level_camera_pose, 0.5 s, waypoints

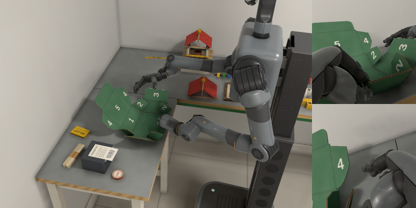R -70 1077 1541, -31 46 -83, -94 1 35, 96, tips 17 -9 122, 29 103 125, 6 107 125, -18 107 121. L 45 1113 1310, -12 71 69, 86 42 -29, 0, tips 17 -40 123, 24 -53 124, 6 -54 124, -13 -54 120. Base. Camera 1152, 0 61 80, 100 1 0
R483769635469546417406501535096t500500500i500500500m500500500r500500500 L511778578488571569586542471000t500500500i500500500m500500500r500500500 B500500500

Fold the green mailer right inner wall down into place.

R478771633472537412411525538096t501501500i500503499 L512779577489572569586541471000t504472487i499517492m500511495r500503499
